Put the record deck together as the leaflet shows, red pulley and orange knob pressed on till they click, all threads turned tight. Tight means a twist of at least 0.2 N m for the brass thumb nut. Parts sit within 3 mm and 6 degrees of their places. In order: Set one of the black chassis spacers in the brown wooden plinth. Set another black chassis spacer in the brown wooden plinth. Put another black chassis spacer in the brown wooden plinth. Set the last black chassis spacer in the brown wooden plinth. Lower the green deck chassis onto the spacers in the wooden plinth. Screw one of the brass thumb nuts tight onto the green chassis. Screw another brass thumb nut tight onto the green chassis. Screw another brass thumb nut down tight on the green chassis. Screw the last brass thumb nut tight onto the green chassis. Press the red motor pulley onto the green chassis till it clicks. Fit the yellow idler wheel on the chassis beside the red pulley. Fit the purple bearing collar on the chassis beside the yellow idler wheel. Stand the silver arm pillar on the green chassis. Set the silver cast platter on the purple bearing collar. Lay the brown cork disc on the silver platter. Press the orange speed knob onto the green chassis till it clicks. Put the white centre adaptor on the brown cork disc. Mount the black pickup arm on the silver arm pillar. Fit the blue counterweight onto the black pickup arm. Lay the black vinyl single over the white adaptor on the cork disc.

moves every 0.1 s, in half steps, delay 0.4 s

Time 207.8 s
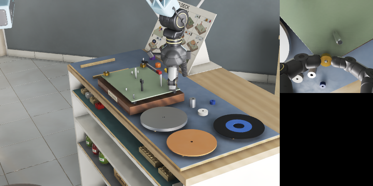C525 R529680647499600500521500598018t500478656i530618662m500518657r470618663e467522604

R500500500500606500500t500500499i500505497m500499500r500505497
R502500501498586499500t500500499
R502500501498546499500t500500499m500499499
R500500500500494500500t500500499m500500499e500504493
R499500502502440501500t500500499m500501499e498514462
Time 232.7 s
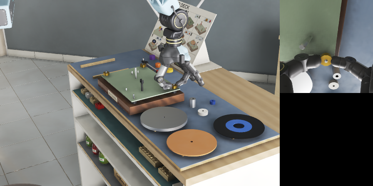C525 R529680647499600500593501538019t500478657i530610669m500519659r470610668e468516617

R500502500500400500500t500499499m500501499
R500500500500398500500m500501500e495524448
R500500500500400500500
R500500500500402500500
R499502502500420500500t500500502i500512490m500499502r500511491e495530452
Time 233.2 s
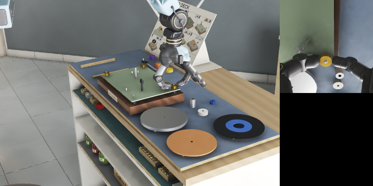C525 R529681647499600500589501545023t500475657i530613667m500521658r470614666e468517616

R499502502500458500500m500497502
R501500498
Rm500499500
Rt500510496i500499500m500486493r500500499
Rt500520490i500496504m500472482r500497503
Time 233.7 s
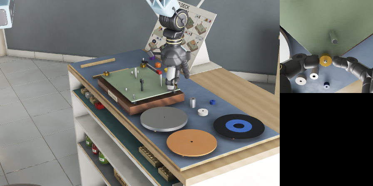C525 R529681647499600500524500597025t500474656i530615665m500522659r470616664e467523603

Rt500526484i500493506m500463472r500493506
Ri500492506r500493506
Rt500526485i500492506m500463473r500492506
R497498500500508500500i500493505r500493505
R497498500500528500500i500493505r500494504
